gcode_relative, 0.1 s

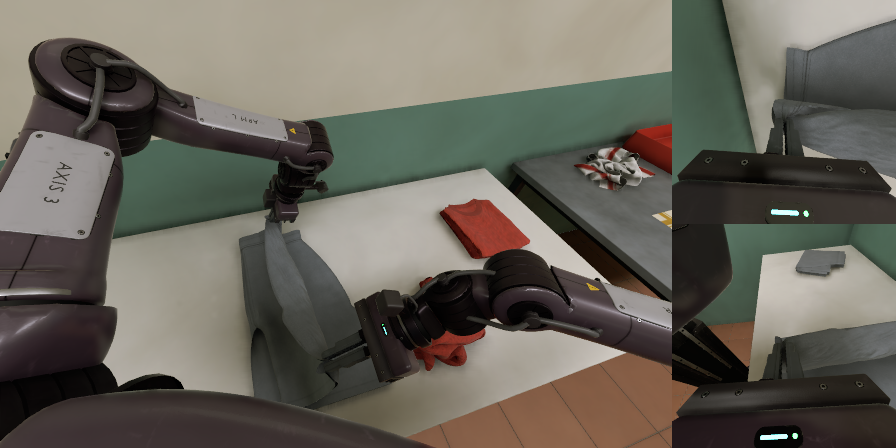R 229 51 204, -41 73 -54, 87 49 0, 6. L 546 301 136, 7 47 -88, -83 -46 -31, 3. Base. Head 14 49. Camera 132 20 646, 64 16 -75, 25 -97 0

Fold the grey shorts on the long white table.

T1 G91 G1 X0.0 Y0.0 Z0.0 A0.0 B0.0 C0.0 S6.5
T2 G91 G1 X0.0 Y0.0 Z0.0 A0.0 B0.0 C0.0 S1.1
